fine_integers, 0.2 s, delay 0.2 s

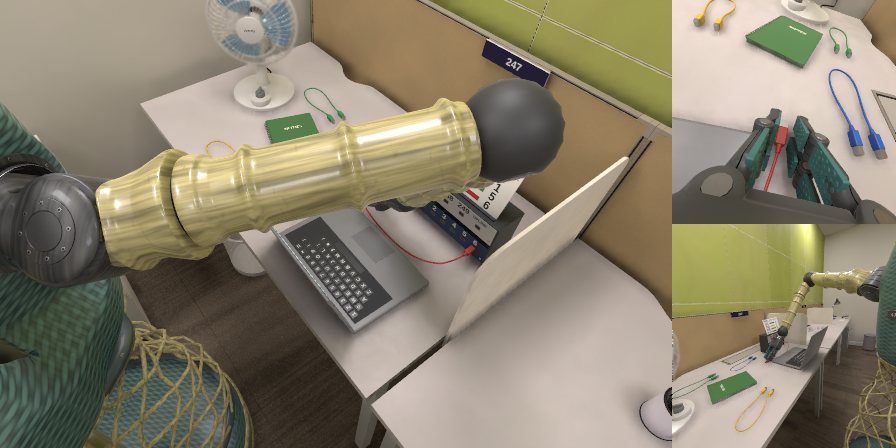R 632 -467 32, 53 55 -65, 72 -70 0, 20. Base. Camera -178 -601 895, 61 15 -78, 25 -97 1
63183,-46731,3237,-23840,-10055,-11062,1958,0,0,0

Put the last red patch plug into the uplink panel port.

63213,-46691,2826,-23843,-10051,-11069,961,-6,0,-3
